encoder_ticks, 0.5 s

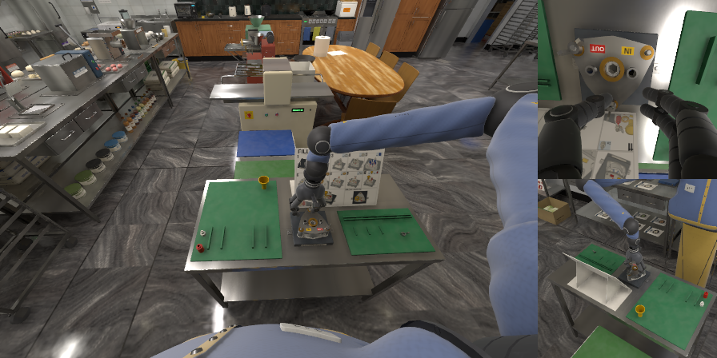R joints 92 41 -111 121 -72 -10 78, 603 -182 103, 0 0 -100, -1 100 0, 47, tips 0 -36 177, 15 34 178, -15 33 178. Torso joints 876. Base. Camera 137 -10 811, 68 -2 -73, -3 -100 0
3089,2511,782,3427,1230,1939,2939,47,0,-36,177,15,34,178,-15,33,178,876,0,0,2048

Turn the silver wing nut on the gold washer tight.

3084,2477,796,3387,1226,1955,2938,43,0,-33,176,15,34,178,-15,33,178,876,0,0,2048
